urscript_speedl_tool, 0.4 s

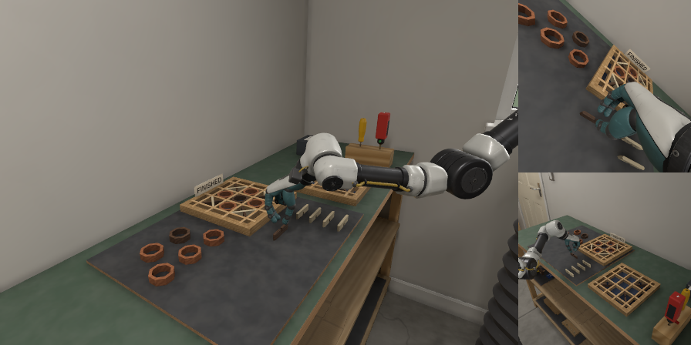R 47 409 710, 0 100 0, -83 0 56, 12, tips 15 33 124, 24 61 125, 6 60 125, -10 40 66, -21 39 59. Base. Camera 469, -1 36 93, 100 2 0

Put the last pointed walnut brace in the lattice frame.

speedl(in_tool([-0.005, 0.001, 0.012, 0.00, 0.00, 0.00]), a=5)
rq_move(223)
set_thumb([0.000, 0.000, 0.000])
set_index([0.000, 0.000, 0.000])
set_middle([0.000, 0.000, 0.000])
set_ring([0.000, 0.000, 0.000])
set_little([0.000, 0.000, 0.000])
set_base([0.000, 0.000, 0.000])
